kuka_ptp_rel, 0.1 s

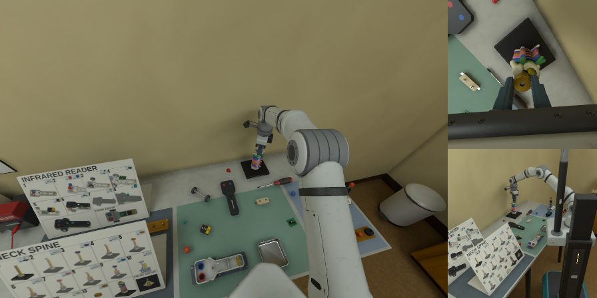R joints -51 54 64 -1 62 111, 494 539 178, 1 -1 -100, 86 52 1, 26. Torso joints 559. Base. Head 50 46. Camera -24 211 797, 45 53 -72, 77 -64 0

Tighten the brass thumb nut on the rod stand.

PTP_REL {A1 0.02, A2 -0.12, A3 0.22, A4 0.04, A5 -0.23, A6 -11.95}
GRIP(40.8)
